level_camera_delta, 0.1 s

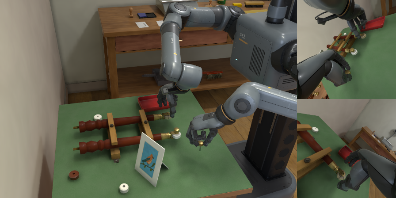R 75 645 909, -1 100 -1, -42 0 91, 61, tips 17 8 124, 27 86 125, 6 85 124, -13 41 66. L 177 636 709, 0 100 0, 94 0 -33, 11, tips 17 -33 123, 25 -61 125, 6 -60 124, -14 -43 56. Base. Camera 1422, 0 55 83, 100 0 0

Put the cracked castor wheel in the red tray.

R500503500500500500496t500503500i500496500m500496501 L500500500500500500489t501489497i499507498m500505498r500500500
